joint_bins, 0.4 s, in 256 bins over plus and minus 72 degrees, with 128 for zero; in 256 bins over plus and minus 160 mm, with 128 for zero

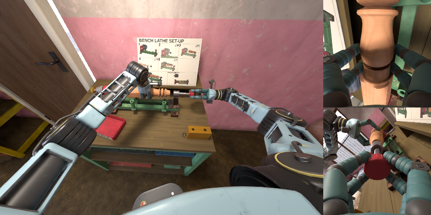R joints 44 59 -59 51 -9 82 -157, 540 -334 146, 34 94 -1, 66 -24 -71, 19, tips 19 -17 130, 19 18 130, -19 18 130, -19 -18 130. L joints 69 -6 -59 57 41 -78 32, 625 -87 152, 42 -20 -88, -83 30 -47, 46, tips 19 31 130, 19 -31 131, -19 -29 131, -19 28 130. Torso joints 689. Base. Head -16 49. Camera 130 -25 585, 62 -18 -76, -28 -96 0

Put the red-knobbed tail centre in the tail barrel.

128 126 128 134 127 121 129 9 128 128 128 128 128 128 128 129 128 128 128 128 128 129 128 128 128 128 127 72 128 128 128 128 128 128 128 128 128 128 128 128 128 128 128 128 128 128
